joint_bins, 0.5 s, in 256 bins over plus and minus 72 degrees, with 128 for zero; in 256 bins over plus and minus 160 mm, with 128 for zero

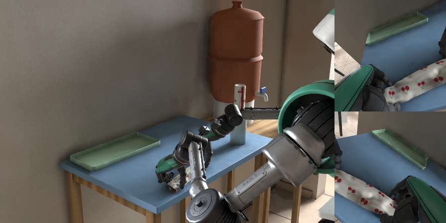R joints 60 32 -65 91 41 -58 49, 582 -40 15, -4 21 -98, 98 19 0, 22, tips 15 20 124, 15 70 125, 6 44 74, -10 40 66, -22 39 60. L joints 41 38 -46 106 24 -71 64, 552 122 16, 4 -23 -97, -98 -19 0, 23, tips 15 -19 124, 15 -70 126, 6 -43 74, -10 -40 66, -22 -39 60. Torso joints 234. Base. Camera -282 1044 665, 65 -70 -31, -73 -68 -1

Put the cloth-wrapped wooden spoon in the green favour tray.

128 127 128 126 129 128 127 27 127 132 128 128 122 128 128 128 128 128 128 128 128 128 128 128 128 128 128 128 128 128 20 129 124 128 128 132 127 128 128 128 128 128 127 128 128 127 128 128 128 128
